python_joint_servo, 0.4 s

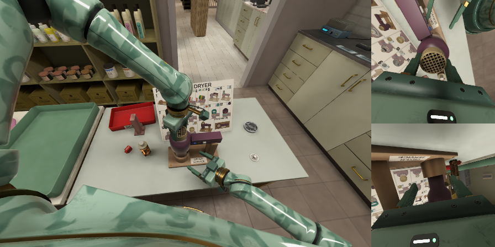R joints 14 34 -63 107 29 -13 1, 345 14 80, 44 82 -36, -88 47 -1, 82. L joints 125 16 -135 115 122 -56 164, 385 95 234, 0 0 -100, -93 36 0, 57. Torso joints 393. Base. Head 12 52. Camera 121 15 643, 60 13 -79, 21 -98 0
right.servo_j([0.252, 0.601, -1.095, 1.866, 0.510, -0.232, 0.023])
right.gripper.move(0.082)
left.servo_j([2.183, 0.273, -2.361, 2.012, 2.138, -0.972, 2.871])
left.gripper.move(0.057)
torso.move(0.393)
base.move(0.000, 0.000, 0.000)
head.move(0.210, 0.908)

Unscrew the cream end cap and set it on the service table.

left.servo_j([2.182, 0.271, -2.360, 2.010, 2.139, -0.973, 2.871])
left.gripper.move(0.076)
head.move(0.208, 0.907)
